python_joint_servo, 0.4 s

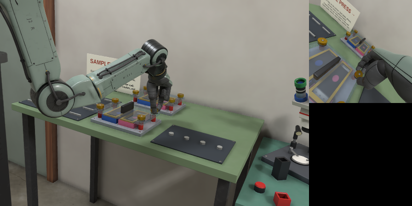R joints 38 8 108 22 -85 -33, 533 -237 66, 1 1 -100, 100 -1 1, 18, tips 12 37 148, 31 73 150, 8 75 149, -13 52 68. Torso joints 667. Camera -491 -542 431, 91 27 -31, 31 -95 8
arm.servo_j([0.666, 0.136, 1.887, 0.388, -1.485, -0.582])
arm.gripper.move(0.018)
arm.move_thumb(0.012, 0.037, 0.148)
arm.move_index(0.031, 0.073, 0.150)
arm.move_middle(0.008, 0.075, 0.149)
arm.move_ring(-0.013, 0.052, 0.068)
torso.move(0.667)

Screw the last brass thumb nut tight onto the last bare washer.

arm.servo_j([0.642, 0.111, 1.919, 0.315, -1.440, -0.460])
arm.gripper.move(0.003)
arm.move_thumb(0.026, 0.066, 0.138)
arm.move_index(0.028, 0.060, 0.145)
arm.move_middle(0.007, 0.062, 0.144)
